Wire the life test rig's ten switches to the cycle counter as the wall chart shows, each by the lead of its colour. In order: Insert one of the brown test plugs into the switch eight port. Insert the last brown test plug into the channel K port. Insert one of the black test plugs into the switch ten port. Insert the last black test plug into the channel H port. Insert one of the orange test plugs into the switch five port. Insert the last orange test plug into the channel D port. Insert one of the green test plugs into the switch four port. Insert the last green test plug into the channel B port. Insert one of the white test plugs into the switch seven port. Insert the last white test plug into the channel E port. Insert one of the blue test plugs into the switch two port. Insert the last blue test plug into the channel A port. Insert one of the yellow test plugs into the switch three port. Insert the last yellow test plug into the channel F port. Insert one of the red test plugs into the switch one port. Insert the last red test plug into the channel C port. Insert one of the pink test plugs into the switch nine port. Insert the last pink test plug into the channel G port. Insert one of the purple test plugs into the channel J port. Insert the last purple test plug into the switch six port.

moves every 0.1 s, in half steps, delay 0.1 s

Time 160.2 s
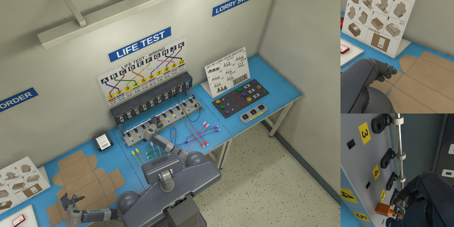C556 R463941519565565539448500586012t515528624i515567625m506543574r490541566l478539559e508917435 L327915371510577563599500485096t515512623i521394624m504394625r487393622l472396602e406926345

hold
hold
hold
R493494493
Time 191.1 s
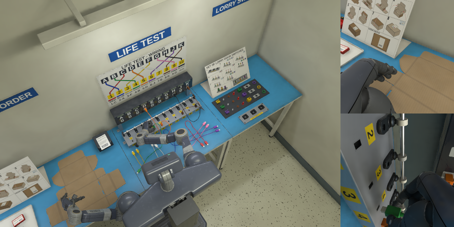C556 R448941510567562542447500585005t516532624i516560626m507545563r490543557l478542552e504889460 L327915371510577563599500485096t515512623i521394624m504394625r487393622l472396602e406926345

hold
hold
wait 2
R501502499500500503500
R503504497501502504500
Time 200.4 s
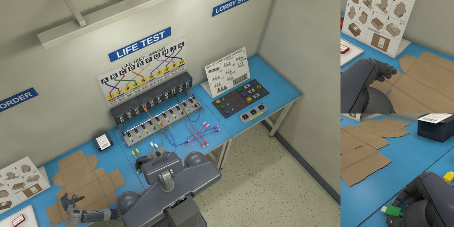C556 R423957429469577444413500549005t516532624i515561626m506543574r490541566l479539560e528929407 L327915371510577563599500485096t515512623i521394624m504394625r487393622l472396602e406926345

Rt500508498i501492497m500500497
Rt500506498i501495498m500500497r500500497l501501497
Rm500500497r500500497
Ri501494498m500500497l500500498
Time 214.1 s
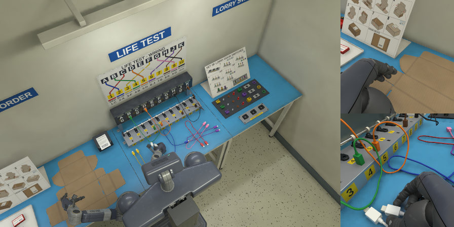C556 R454957477457577548575500566007t516531624i515563625m506544574r490540566l479540559e526930403 L327915371510577563599500485096t515512623i521394624m504394625r487393622l472396602e406926345

Rt499505500i500496500
Rt500504499i501497499
Rt500510497i501491497m500500497r500500498l500500499
Rt501515495i502486495r500500497l500500497
Rt500509497i501492498m500500497
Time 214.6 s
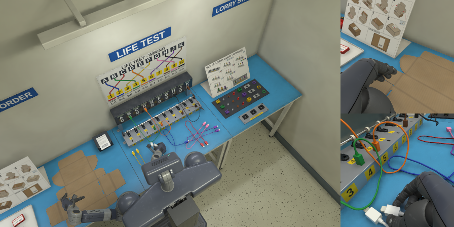C556 R454957477457577548575500566004t516533625i516561625m506544574r490540566l479540559e526930403 L327915371510577563599500485096t515512623i521394624m504394625r487393622l472396602e406926345

Rt500506498i501494498m500500497r500500497
Rm500500497r500500497l501501498
Rm500500497l501501498
Rm500500497r500500497l500501498
hold
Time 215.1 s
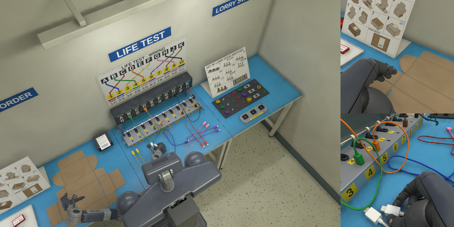C556 R454957477457577548575500566004t516533624i516561625m506544569r490540561l479541555e526930403 L327915371510577563599500485096t515512623i521394624m504394625r487393622l472396602e406926345

R503498500m500500497r500501497l500500498
R503486500
R503470500m500500497l500501498
R504450501
R509434503503496494500r499501499
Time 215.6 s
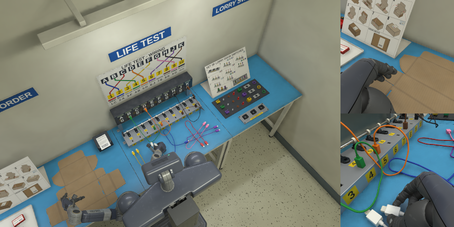C556 R454954477457577548575500566004t516533624i516561625m507544565r490541558l479541552e526930404 L327915371510577563599500485096t515512623i521394624m504394625r487393622l472396602e406926345

R517418508511484480500e503496520
R526410517518474467500
R534420525521468462500t500508498i501493498r500501500
R537436531519464460500t500509497i501491497m500501499r500501499
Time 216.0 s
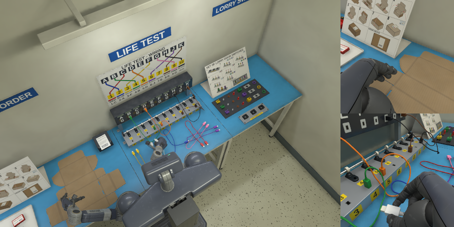C556 R457936480463579549566485574004t516533624i516561625m507544564r490542557l478542552e527929407 L327915371510577563599500485096t515512623i521394624m504394625r487393622l472396602e406926345

R541454538517462460500t501511497i502490497
R543468545514460460500t501513496i502488496r500501499
R544476549509460459500t501514495i502487495
R544482552507460459500t501516495i502485495
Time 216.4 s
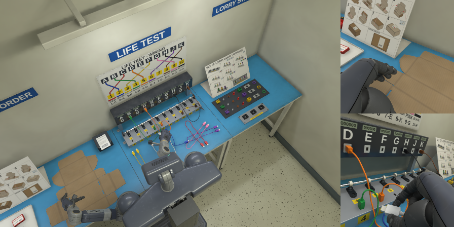C556 R466926488474583549533460585004t516534624i516561625m507545563r490543556l478542551e527930397 L327915371510577563599500485096t515512623i521394624m504394625r487393622l472396602e406926345

R544488555502462458500
R544490555497466455500e546486579
R543494553494472452500e558474604
R540498553491476449500e555464607
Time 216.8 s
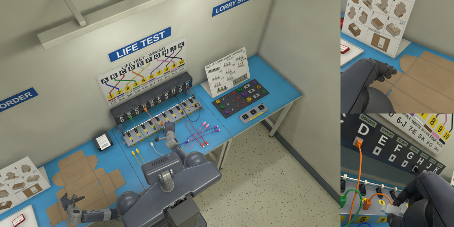C556 R476923500489589544493455589004t516534624i515561625m507545563r490543556l478542551e532929405 L327915371510577563599500485096t515512623i521394624m504394625r487393622l472396602e406926345

R537498553491480446500t501513495i502486495l500500499
R536498555492484445500t502515495i503485495
R533500558492488445500
R530504561495492445500t501513495i502486495
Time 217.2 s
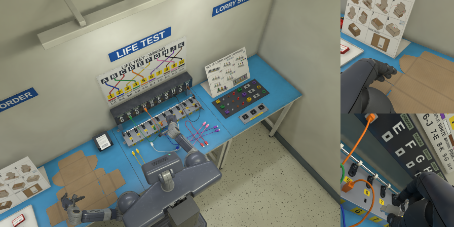C556 R486923512520590538463471588004t516534624i516561625m507545563r490543556l478542551e542920428 L327915371510577563599500485096t515512623i521394624m504394625r487393622l472396602e406926345

R523514568499494443500t500511496i501488496
R513524572502496443500t500513495i502486495e484450565
R496540567504496450500t500515495i502485495e469458554
R484554557505496460500e457474539
